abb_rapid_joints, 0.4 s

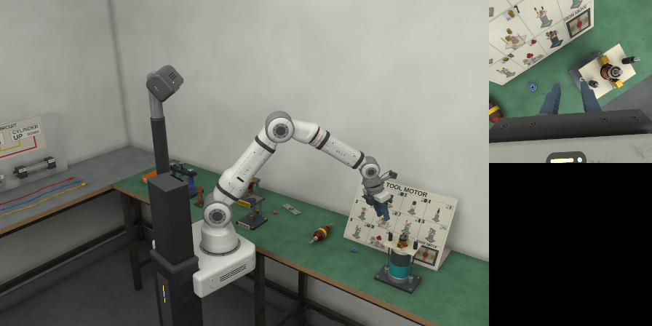R joints 40 31 92 4 37 155, 562 -403 1045, 29 -18 -94, -31 -95 9, 33. Torso joints 528. Base. Camera -795 -1213 1899, 59 71 -38, 77 -64 -3
MoveAbsJ [39.6,30.6,92.2,4.1,37.4,154.5], vmax, fine, tool0;
g_MoveTo 32.7;
Set_torso [528.2];
Set_base [0.0,0.0,0.0];

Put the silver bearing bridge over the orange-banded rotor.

MoveAbsJ [31.1,27.0,103.4,2.4,30.6,148.7], vmax, fine, tool0;
Set_base [-0.1,0.0,0.0];
